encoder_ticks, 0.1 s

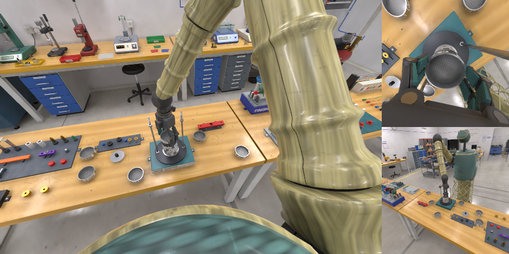R joints 134 2 23 113 -37 -30 106, 654 -41 183, 0 0 -100, -85 -53 0, 79. Torso joints 712. Base. Head -15 46. Camera 128 -21 781, 67 -18 -72, -26 -97 0
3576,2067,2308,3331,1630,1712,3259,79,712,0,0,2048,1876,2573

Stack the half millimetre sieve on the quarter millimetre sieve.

3564,2059,2300,3329,1628,1727,3260,68,711,0,0,2048,1876,2573
